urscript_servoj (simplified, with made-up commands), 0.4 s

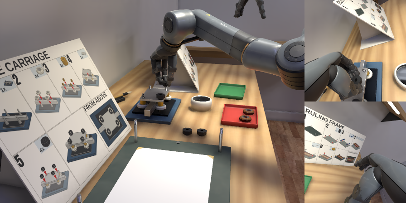R joints 38 53 -32 133 40 -98 62, 528 -144 293, 0 0 -100, 100 0 0, 96, tips 17 -13 122, 29 106 123, 6 107 125, -18 107 121. L joints 5 45 -2 106 51 -69 -7, 557 365 108, -2 1 -100, -93 37 2, 20, tips 17 -28 123, 25 -65 125, 6 -64 124, -13 -42 57. Torso joints 702. Camera -95 1139 395, 64 -69 -34, -74 -68 0
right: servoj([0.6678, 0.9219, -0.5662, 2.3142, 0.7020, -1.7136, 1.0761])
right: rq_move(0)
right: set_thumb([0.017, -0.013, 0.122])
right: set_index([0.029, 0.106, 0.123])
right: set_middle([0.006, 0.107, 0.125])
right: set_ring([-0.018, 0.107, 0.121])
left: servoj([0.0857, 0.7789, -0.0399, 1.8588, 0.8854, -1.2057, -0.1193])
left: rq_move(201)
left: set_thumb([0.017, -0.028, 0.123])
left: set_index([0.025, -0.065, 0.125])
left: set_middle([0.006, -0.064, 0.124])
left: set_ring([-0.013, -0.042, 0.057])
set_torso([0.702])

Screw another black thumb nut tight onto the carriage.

right: servoj([0.6674, 0.9219, -0.5658, 2.3161, 0.7024, -1.7148, 1.0771])
left: servoj([0.2892, 0.6880, -0.1597, 1.6432, 0.6503, -1.1702, 0.1232])
left: rq_move(240)
left: set_thumb([0.018, -0.041, 0.119])
left: set_index([0.024, -0.057, 0.122])
left: set_middle([0.006, -0.058, 0.122])
left: set_ring([-0.013, -0.041, 0.057])
